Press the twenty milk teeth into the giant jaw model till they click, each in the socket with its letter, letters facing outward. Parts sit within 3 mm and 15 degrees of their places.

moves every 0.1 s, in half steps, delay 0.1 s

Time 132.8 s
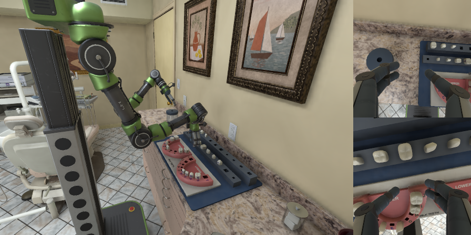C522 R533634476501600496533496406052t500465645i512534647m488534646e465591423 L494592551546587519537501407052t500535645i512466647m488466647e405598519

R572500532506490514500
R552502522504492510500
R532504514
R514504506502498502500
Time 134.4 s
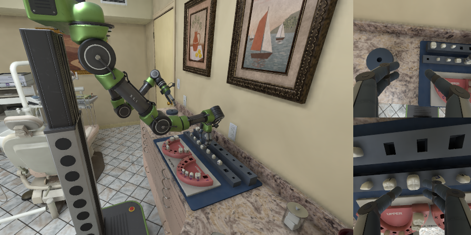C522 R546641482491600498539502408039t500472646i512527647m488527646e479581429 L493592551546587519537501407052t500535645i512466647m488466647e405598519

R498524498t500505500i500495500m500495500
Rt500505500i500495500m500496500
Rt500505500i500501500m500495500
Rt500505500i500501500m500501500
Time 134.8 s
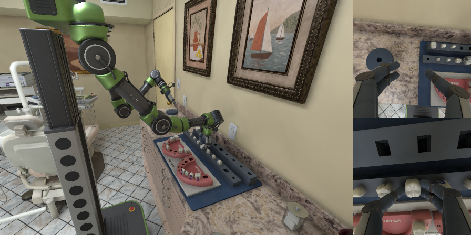C522 R546645482491600498539502408029t500477646i512523647m488523646e480581429 L494592551546587519537501407052t500535645i512466647m488466647e405598519

Rt500509497i500492498m500494499
R498498500t500518492i500483494m500486495
R498486500t500525487i500477491m500478492
R498468498500498498500t500523489
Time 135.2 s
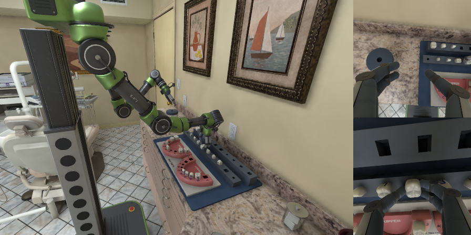C522 R546645482491600498539502408025t500481645i512523646m488522646e480581429 L493592551546587519537501407052t500535645i512466647m488466647e405598519

R496446492500492492500t500523489i500477492
R494432482498484482500m500478492
R490436466496468466500
R486446452494452450500
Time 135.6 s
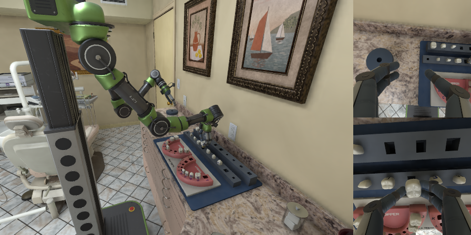C522 R545636481498600498544499410024t500481644i512522646m488522646e477583428 L494592551546587519537501407052t500535645i512466647m488466647e405598519

R484462442492440442500
R484470438488434440500
R486478434484432442500
R486484434482430446500
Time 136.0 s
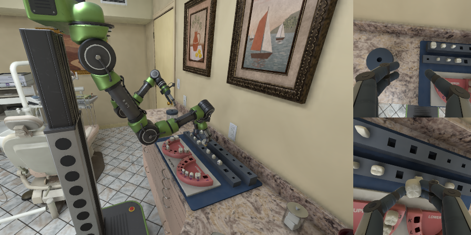C522 R544629470536593499570472434024t500481644i512522646m488522646e461593421 L493592551546587519537501407052t500535645i512466647m488466647e405598519

R486488434480426450500
R488490434476424454500
R488492432472422458500
R488494432470422462500
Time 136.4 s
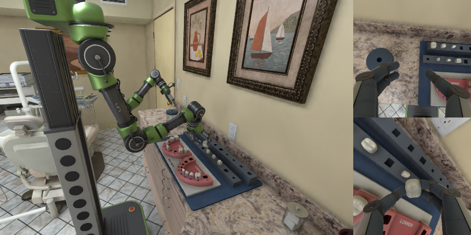C522 R543627460557582508579448467024t500481644i512522646m488522646e452597416 L493592551546587519537501407052t500535645i512466647m488466647e405598519

R488494430466422466500
R490494432464422470500
R492496430460420476500
R492496430458420480500
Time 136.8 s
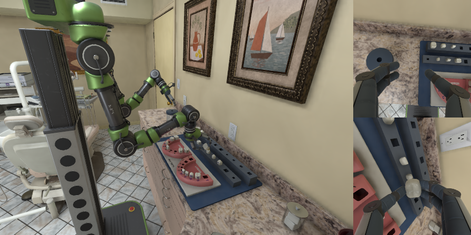C522 R542626448566572523569430520024t500481644i512522646m488522646e440600409 L493592551546587519537501407052t500535645i512466647m488466647e405598519

R492498430454420486500
R490498430452422492500
R492498430450422498500t500522490
R492498430448424504500
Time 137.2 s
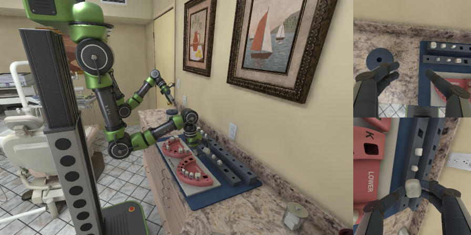C522 R541626437559574532548436560024t500481644i512522646m488522646e437600407 L494592551546587519537501407052t500535645i512466647m488466647e405598519

R494498430446426510500
R494498432444428514500
R494500432444430520500
R494500432442434526500
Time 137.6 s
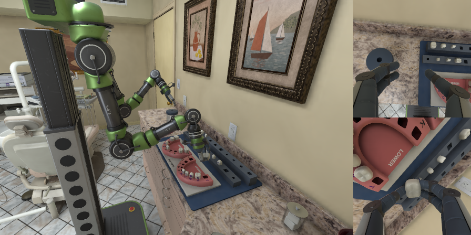C522 R540627424538588527513466593024t500481644i512522646m488522646e441600407 L494592551546587519537501407052t500535645i512466647m488466647e405598519

R494502432444438532500
R494504438446446534500
R496504450458458530500
R496504466470472522500
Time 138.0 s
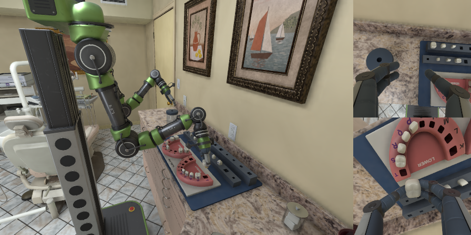C522 R539627414517598510487493599024t500481644i512522646m488522646e446599408 L494592551546587519537501407052t500535645i512466647m488466647e405598519

R498502480482484512500
hold
hold
hold
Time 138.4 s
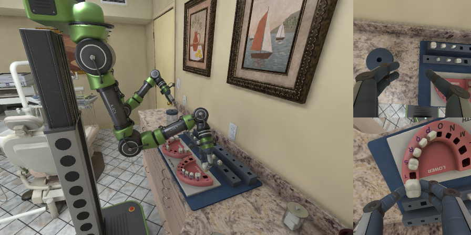C522 R539628411509600500477502597024t500481644i512522646m488522646e449598409 L494592551546587519537501407052t500535645i512466647m488466647e405598519

hold
R498512500502500502500
R498526500504500502500
R500540498506500502500
R500548498508500502500
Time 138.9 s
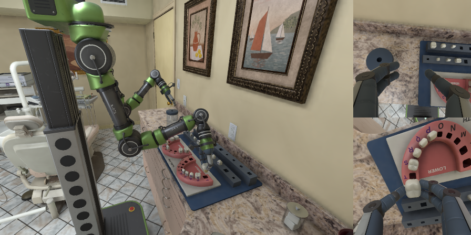C522 R539630411509600501477501597024t500481644i512522646m488522646e449598409 L494592551546587519537501407052t500535645i512466647m488466647e405598519

R500546498
R498542498
R498536500
R498532500
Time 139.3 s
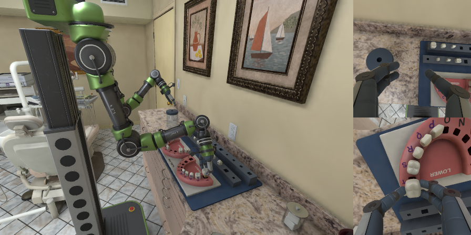C522 R539638411507600504477497597024t500481644i512522646m488522646e447599408 L494592551546587519537501407052t500535645i512466647m488466647e405598519

R498530500
R498528500
R498526500
R498530500
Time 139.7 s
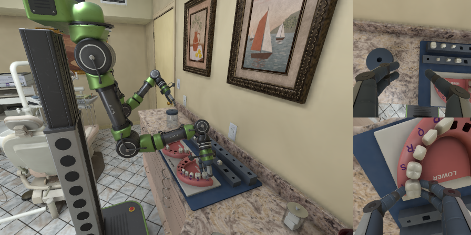C522 R539643411508600504477497597024t500481644i512522646m488522646e447599408 L493592551546587519537501407052t500535645i512466647m488466647e405598519

R498534500t500522491m500478491
R498540500t500524489i500479492m500481493
R498540498
hold
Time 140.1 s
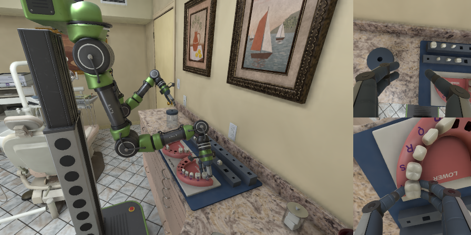C522 R539643411509600504477498597024t500480644i512521645m488521645e447599408 L493592551547586519537501407052t500535645i512466647m488466647e405597519

hold
hold
R498520500t500512496i500489498m500490498 L512502496508504500500
R498506500t500499500i500499500m500499500 L520506492518512498500
